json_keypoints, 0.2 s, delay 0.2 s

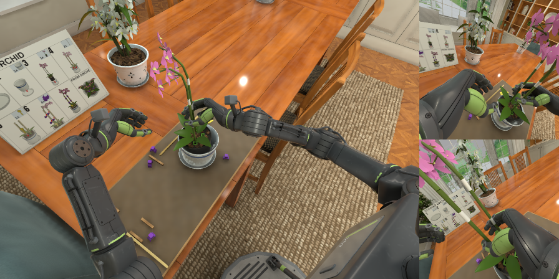R 624 7 1004, 46 73 -50, 85 -53 1, 19, tips 15 27 123, 23 64 124, 6 59 124, -10 43 56, -22 41 51. L 641 141 1045, -18 -81 -56, -98 22 0, 32, tips 15 -23 124, 21 -70 125, 4 -70 125, -12 -71 122, -27 -73 109. Base. Camera 205 302 1573, 44 -42 -80, -62 -78 7
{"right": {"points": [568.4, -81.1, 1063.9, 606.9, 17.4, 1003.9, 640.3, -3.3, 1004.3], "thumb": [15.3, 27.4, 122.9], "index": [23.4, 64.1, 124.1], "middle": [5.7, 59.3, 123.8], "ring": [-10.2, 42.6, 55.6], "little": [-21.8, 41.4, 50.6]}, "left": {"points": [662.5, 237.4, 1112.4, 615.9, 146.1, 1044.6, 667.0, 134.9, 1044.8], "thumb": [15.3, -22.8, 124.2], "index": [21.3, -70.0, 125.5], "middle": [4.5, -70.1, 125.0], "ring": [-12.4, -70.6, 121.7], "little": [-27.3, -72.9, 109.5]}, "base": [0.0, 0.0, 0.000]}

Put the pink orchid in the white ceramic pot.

{"right": {"points": [555.5, -103.2, 1052.5, 603.5, -4.6, 1002.3, 624.0, -17.5, 1002.5], "thumb": [17.9, 41.6, 119.6], "index": [22.7, 57.9, 123.1], "middle": [5.6, 56.2, 122.8], "ring": [-10.6, 42.1, 56.1], "little": [-21.3, 41.2, 51.0]}, "left": {"points": [662.0, 236.8, 1112.8, 615.5, 145.7, 1044.9, 666.5, 134.4, 1045.0], "thumb": [15.3, -22.9, 124.2], "index": [21.6, -69.9, 125.3], "ring": [-12.4, -70.7, 121.7], "little": [-27.6, -72.8, 109.7]}}
